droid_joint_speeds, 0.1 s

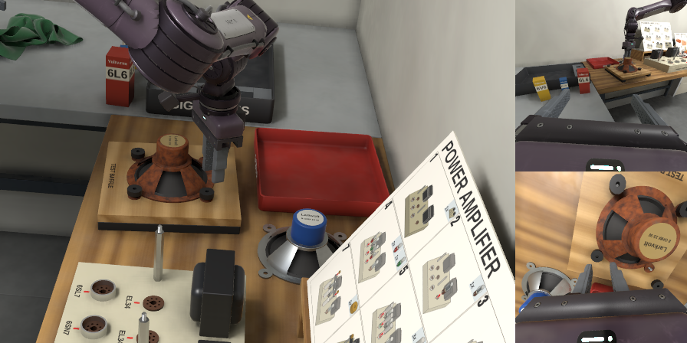R joints 36 47 -54 81 -75 -32 130, 450 -288 87, 0 0 -100, 38 93 0, 31. L joints 12 68 -63 66 8 73 -139, 407 350 163, 38 -91 -15, -93 -37 -8, 110. Torso joints 903. Base. Camera -425 -1094 840, 66 53 -53, 67 -73 10

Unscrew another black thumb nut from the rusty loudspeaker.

[-0.21, 0.06, 0.21, 0.15, -0.05, -0.07, 1.09, 0.72, 0.01, 0.00, 0.00, -0.01, 0.00, 0.00, 0.00, 0.00, 0.000, 0.000, 0.000, 0.00]
